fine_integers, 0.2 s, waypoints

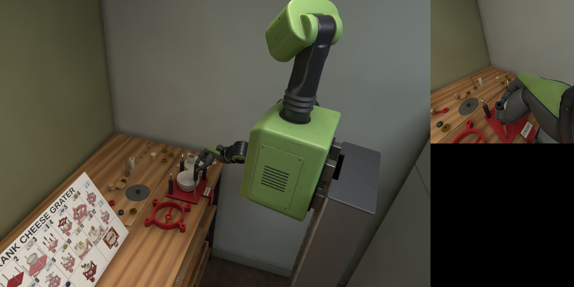R 416 -262 1060, 49 41 -77, 65 -76 1, 7, tips 16 31 125, 16 61 125, 7 45 63, -10 43 56. Base. Camera -40 622 1849, 33 -76 -56, -89 -45 9
41614,-26237,105970,-25830,-9641,-9443,655,1558,3129,12451,1551,6058,12528,679,4512,6297,-1012,4338,5608,0,0,0

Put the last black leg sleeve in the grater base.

41691,-26333,105858,-25920,-9370,-9412,0,1719,4180,12191,1654,4974,12217,675,4519,6298,-1011,4346,5610,3,0,-4
